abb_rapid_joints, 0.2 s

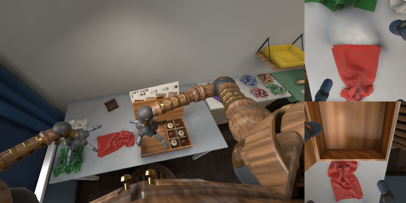R joints 36 65 -119 128 53 -85 -34, 385 -35 206, -1 0 -100, -70 71 0, 156, tips 0 -90 179, 146 0 158, 0 85 179, -146 0 158. L joints 87 72 -129 121 52 -69 -81, 415 397 138, 0 0 -100, 63 77 0, 157, tips 0 90 179, 146 0 157, 0 -87 179, -146 0 157. Torso joints 577. Base. Camera 106 -11 1010, 55 -11 -83, -19 -98 0
T_ROB_R: MoveAbsJ [35.8,65.3,-118.7,128.1,53.4,-85.2,-34.2], vmax, fine, tool0;
T_ROB_R: g_MoveTo 155.6;
T_ROB_R: Set_thumb [0.0,-90.2,179.3];
T_ROB_R: Set_index [145.6,-0.1,157.8];
T_ROB_R: Set_middle [-0.4,85.0,179.2];
T_ROB_R: Set_ring [-145.6,0.0,157.8];
T_ROB_L: MoveAbsJ [86.7,71.9,-129.1,121.4,51.7,-69.4,-81.1], vmax, fine, tool0;
T_ROB_L: g_MoveTo 157.3;
T_ROB_L: Set_thumb [0.0,90.4,178.7];
T_ROB_L: Set_index [145.8,0.1,157.4];
T_ROB_L: Set_middle [0.2,-86.5,179.0];
T_ROB_L: Set_ring [-146.4,0.1,157.2];
Set_torso [577.1];
Set_base [0.0,0.0,0.0];

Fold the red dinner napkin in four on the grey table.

T_ROB_R: MoveAbsJ [32.4,64.1,-117.4,126.8,53.1,-86.3,-32.0], vmax, fine, tool0;
T_ROB_R: g_MoveTo 138.9;
T_ROB_R: Set_thumb [0.0,-82.6,179.3];
T_ROB_R: Set_index [145.4,-0.1,158.2];
T_ROB_R: Set_middle [-0.4,73.9,179.2];
T_ROB_R: Set_ring [-145.6,0.0,157.7];
T_ROB_L: MoveAbsJ [86.6,71.2,-128.8,121.2,51.6,-70.0,-79.5], vmax, fine, tool0;
T_ROB_L: g_MoveTo 140.6;
T_ROB_L: Set_thumb [0.0,82.8,178.7];
T_ROB_L: Set_index [145.9,0.2,157.6];
T_ROB_L: Set_middle [0.2,-75.1,179.0];
T_ROB_L: Set_ring [-145.7,0.1,157.7];
Set_base [0.0,-0.1,0.0];
